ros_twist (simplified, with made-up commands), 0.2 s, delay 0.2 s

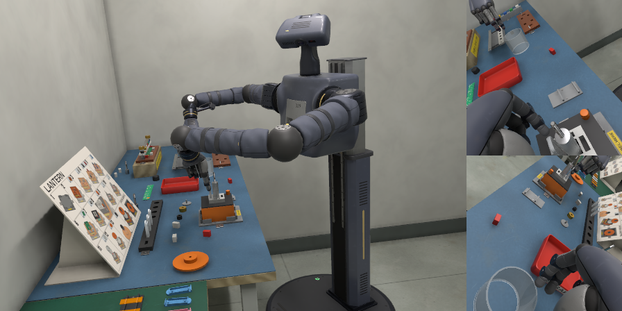R 347 -454 120, 0 0 -100, 34 94 0, 30, tips 15 24 124, 23 69 125, 6 69 125, -10 40 66, -22 39 60. L 480 22 118, -21 6 -98, 33 94 -2, 17, tips 15 -24 124, 15 -68 126, 7 -44 64, -10 -41 58, -22 -41 52. Base. Camera 904 1241 555, -38 -89 -26, -91 41 -9

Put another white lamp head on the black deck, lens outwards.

right_twist: {linear: {x: 0.000, y: 0.000, z: 0.000}, angular: {x: 0.00, y: 0.00, z: 0.00}}
right_gripper: {position: 0.030}
right_thumb: {thumb_x: 0.000, thumb_y: 0.000, thumb_z: 0.000}
right_index: {index_x: 0.000, index_y: 0.000, index_z: 0.000}
right_middle: {middle_x: 0.000, middle_y: 0.000, middle_z: 0.000}
right_ring: {ring_x: 0.000, ring_y: 0.000, ring_z: 0.000}
right_little: {little_x: 0.000, little_y: 0.000, little_z: 0.000}
left_twist: {linear: {x: 0.116, y: -0.017, z: 0.065}, angular: {x: -0.11, y: -0.42, z: 0.00}}
left_gripper: {position: 0.018}
left_thumb: {thumb_x: 0.000, thumb_y: 0.000, thumb_z: 0.000}
left_index: {index_x: 0.000, index_y: 0.000, index_z: 0.000}
left_middle: {middle_x: -0.005, middle_y: 0.004, middle_z: 0.017}
left_ring: {ring_x: 0.000, ring_y: 0.000, ring_z: 0.000}
left_little: {little_x: -0.004, little_y: -0.005, little_z: 0.003}
cmd_vel: {linear: {x: 0.000, y: 0.000}, angular: {z: 0.00}}
